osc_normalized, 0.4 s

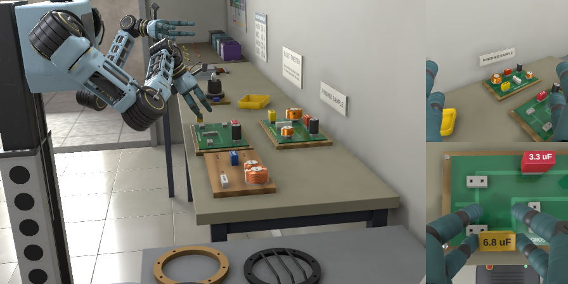R 435 69 87, 50 0 -87, 0 -100 0, 27, tips 19 -22 131, 19 21 131, -19 25 132, -19 -25 132. L 392 328 312, 83 -55 -7, -55 -83 -1, 112, tips 19 66 131, 19 -66 131, -19 -66 131, -19 66 131. Base. Camera 335 -1461 483, 8 95 -31, 99 -10 -5

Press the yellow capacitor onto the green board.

[-0.008, 0.101, -0.025, 0.000, 0.000, 0.000, 0.51, 0.000, 0.000, 0.000, 0.000, 0.000, 0.000, 0.000, -0.019, -0.009, 0.000, 0.020, -0.007, 0.000, 0.000, 0.000, 0.000, 0.000, 0.000, -1.00, 0.000, 0.000, 0.000, 0.000, 0.000, 0.000, 0.000, 0.000, 0.000, 0.000, 0.000, 0.000, 0.000, 0.000, 0.000]
